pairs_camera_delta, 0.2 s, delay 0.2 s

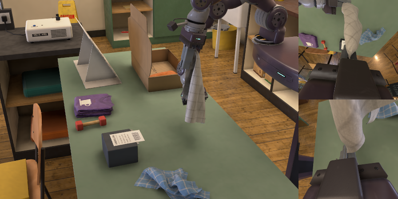R 202 73 1420, 21 90 -39, -97 13 -22, 6. L 125 -121 1255, -19 89 41, 28 45 -85, 6. Base. Camera 815, -1 -89 -47

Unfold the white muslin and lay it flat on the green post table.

R: rotation rx=+0.0 ry=+0.0 rz=+0.1 grip=-4 | L: position x=+0 y=+0 z=+0 grip=-5 | base forward=+0 left=+0 turn_left=+0.0
